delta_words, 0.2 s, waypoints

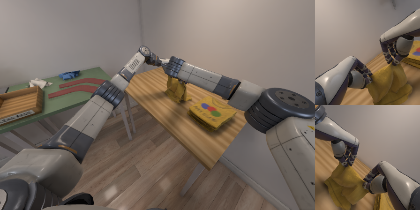R 146 297 572, 14 92 37, 57 -38 73, 1, tips 15 39 125, 20 55 127, 4 55 126, -12 46 120, -28 49 109. L 96 296 656, 43 90 1, -84 41 -36, 0, tips 16 -39 125, 23 -53 126, 4 -52 126, -13 -47 122, -27 -49 109. Base. Head 17 40. Camera 453, 0 65 76, 100 0 0

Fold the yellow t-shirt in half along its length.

R left 7 near 5 tipleft 1 close 1t502524490i500483494m501493496r501500500l500501500 L left 9 down 1 near 6 tipnear 1 cw 1 tipleft 1t502477490i496514495m501507497r500499499l500500500 B500500500 E499500
